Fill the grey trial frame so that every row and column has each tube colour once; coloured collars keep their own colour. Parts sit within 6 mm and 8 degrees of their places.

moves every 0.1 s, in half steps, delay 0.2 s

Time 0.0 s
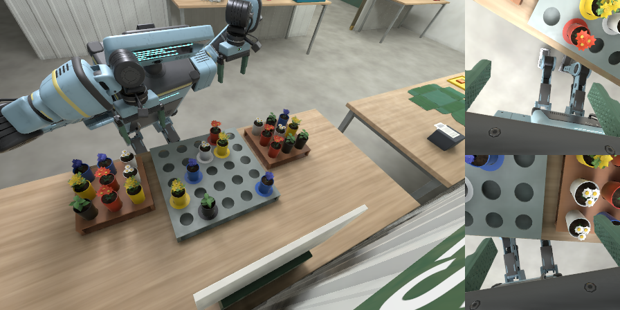C550 R445627372500600500426500433110e378599341 L513611441500600500427500432110e528578513

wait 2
R500502500 L500502500
Re498494499 Le502492501
Re497490498 Le503488502
Re497488498 Le503484502
Re497488498 Le502484504
Re494484498 Le504480505
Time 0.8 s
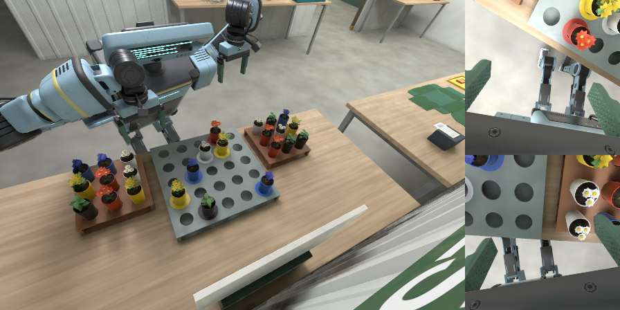C550 R445627372500600500426500433110e378598341 L513611441500600500427500432110e528577513

R500502500e494482498 L500502500e505478503
Re494480498 Le505476503
Re494480498 Le505474503
Re495478497 Le505472503
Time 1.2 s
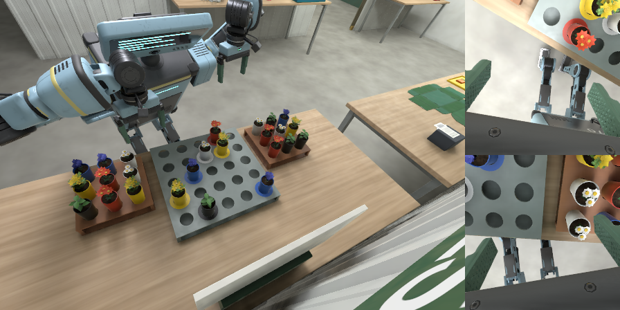C550 R445627372500600500426500433110e377595341 L513611441500600500427500432110e529573514

Re494476498 Le505470503
Re494476498 L501502498e505470503
Re494476498 Le503468502
Re496476499 Le503468502
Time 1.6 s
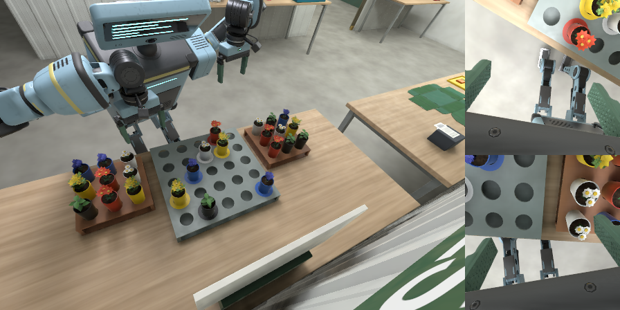C550 R445627372500600500426500433110e375590340 L513611441500600500427500432110e530566515

Re496474499 Le503468502
Re494472501 Le502468501
Re494474501 Le502468501
Re496474502 Le503468499
